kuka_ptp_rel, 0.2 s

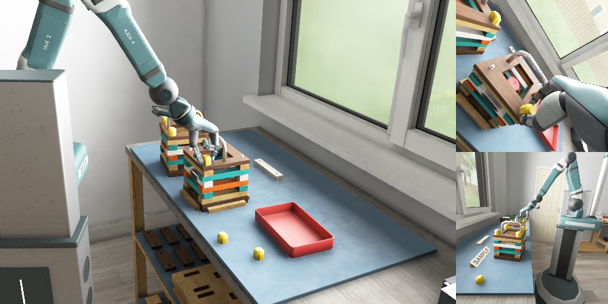R joints 76 13 137 -10 -18, 172 -426 174, -16 -11 -98, 47 -88 2, 11, tips 16 28 124, 16 64 125, 7 44 68. Torso joints 663. Base. Camera -1079 -396 714, 92 -7 -38, -6 -100 3

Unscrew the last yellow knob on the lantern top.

PTP_REL {A1 0.00, A2 0.13, A3 -0.22, A4 0.31, A5 -1.28}
GRIP(12.5)
SET_thumb({thumb_x -1.7, thumb_y -10.7, thumb_z 1.2})
SET_index({index_x -1.5, index_y 9.4, index_z 2.2})
